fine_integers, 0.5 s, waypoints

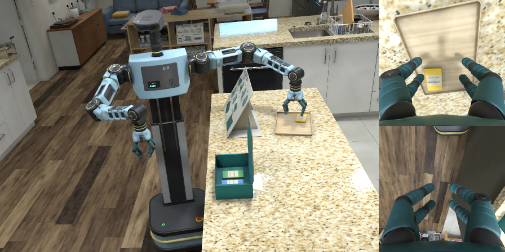R 519 -119 1044, 0 0 -100, 0 100 0, 26, tips 19 -21 131, 19 21 131, -19 21 131, -19 -21 131. L 237 717 1008, 0 -1 -100, -49 -87 1, 70, tips 19 43 131, 19 -43 131, -19 -43 131, -19 43 131. Base. Camera 2061 29 1969, -88 5 -46, 10 99 -10
51950,-11853,104366,-4,31381,-17,2572,1856,-2090,13109,1857,2102,13067,-1857,2120,13113,-1857,-2074,13097,23709,71663,100809,30284,-7969,33,7038,1851,4332,13069,1857,-4326,13095,-1857,-4335,13094,-1857,4286,13087,0,0,0

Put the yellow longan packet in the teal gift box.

51949,-11848,104365,-5,31374,-21,2605,1856,-2034,13039,1857,2081,13031,-1857,2110,13118,-1857,-2037,13081,17105,78545,99927,30503,-7505,-24,7028,1852,4390,13069,1857,-4349,13097,-1857,-4395,13095,-1857,4303,13084,13,4,-1
